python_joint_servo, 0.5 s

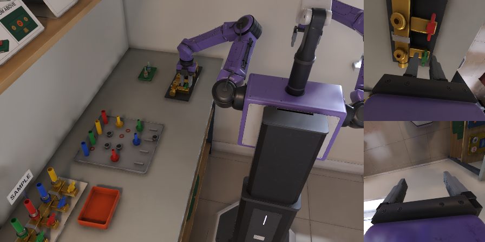R joints 136 10 54 68 106 107 -171, 544 -60 291, 0 0 -100, 0 100 0, 94. L joints 128 -13 -55 113 78 -66 118, 388 483 74, 0 1 -100, -2 -100 -1, 30. Torso joints 735. Base. Camera -910 156 1046, 71 19 -68, 26 -97 -1
right.servo_j([2.366, 0.174, 0.948, 1.190, 1.848, 1.876, -2.993])
right.gripper.move(0.094)
left.servo_j([2.227, -0.228, -0.957, 1.968, 1.364, -1.157, 2.061])
left.gripper.move(0.030)
torso.move(0.735)
base.move(0.000, 0.000, 0.000)

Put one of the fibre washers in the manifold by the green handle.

right.servo_j([2.366, 0.171, 0.948, 1.188, 1.848, 1.877, -2.993])
left.servo_j([2.307, -0.197, -1.038, 2.023, 1.299, -1.191, 1.952])
